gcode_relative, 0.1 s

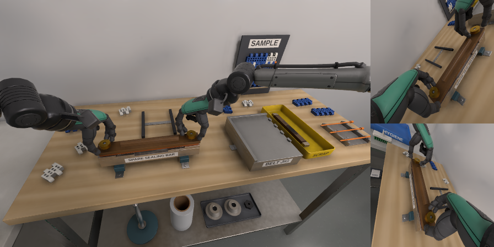R 514 -121 949, -2 0 -100, 65 76 -1, 38, tips 15 20 124, 24 74 126, 6 73 125, -10 41 66, -21 40 59. L 515 132 947, 0 0 -100, -90 43 0, 39, tips 15 -20 124, 24 -74 125, 6 -73 125, -10 -40 66, -22 -40 59. Base. Head -12 31. Camera 148 -18 1296, 76 -17 -63, -20 -98 3

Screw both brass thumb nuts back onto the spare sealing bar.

T1 G91 G1 X0.4 Y-0.1 Z0.1 A0.3 B-0.4 C9.9 S38.5
T2 G91 G1 X-0.3 Y0.0 Z0.9 A0.1 B0.0 C10.1 S38.7
